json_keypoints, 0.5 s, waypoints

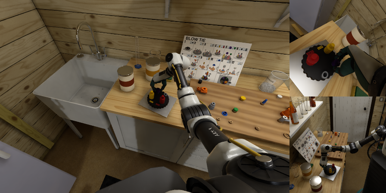R 572 -317 972, -1 0 -100, 49 87 0, 22, tips 14 28 124, 23 65 125, 6 64 125, -10 43 56, -22 42 51. Base. Head -21 48. Camera 68 -33 1548, 62 -24 -75, -36 -93 0
{"arm": {"points": [573.1, -316.7, 1092.3, 562.1, -335.0, 972.4, 582.5, -298.7, 972.2], "thumb": [13.9, 28.0, 123.7], "index": [23.4, 64.8, 125.2], "middle": [5.9, 64.4, 125.3], "ring": [-10.1, 43.3, 55.8], "little": [-21.9, 41.8, 50.7]}, "base": [0.0, 0.0, 0.000], "head": [-0.367, 0.839]}

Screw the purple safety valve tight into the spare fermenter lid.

{"arm": {"points": [571.4, -315.5, 1093.1, 557.8, -316.0, 973.1, 584.6, -315.9, 973.1], "thumb": [16.2, 41.0, 120.3], "index": [22.3, 58.5, 122.9], "middle": [5.7, 56.0, 122.1], "ring": [-10.0, 43.0, 55.8], "little": [-21.4, 41.4, 50.6]}, "base": [-0.1, -0.1, 0.000]}
